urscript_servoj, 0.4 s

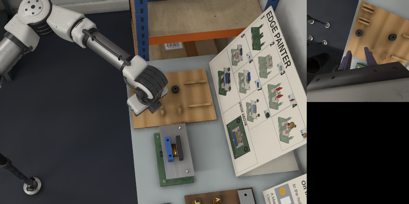R joints -50 104 92 100 -97 -99 12, 741 50 80, -6 25 -97, 87 48 7, 38. Torso joints 590. Base. Camera 685 -466 1017, 8 49 -87, 99 -17 -1
servoj([-0.8666, 1.8149, 1.6120, 1.7388, -1.6870, -1.7203, 0.2052])
rq_move(166)
set_torso([0.590])
set_base([0.000, 0.000, 0.0000])

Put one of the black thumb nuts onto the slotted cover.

servoj([-1.0802, 1.7367, 1.5772, 1.7792, -1.7273, -1.5695, -0.4062])
set_torso([0.591])
set_base([0.000, 0.000, -0.0001])
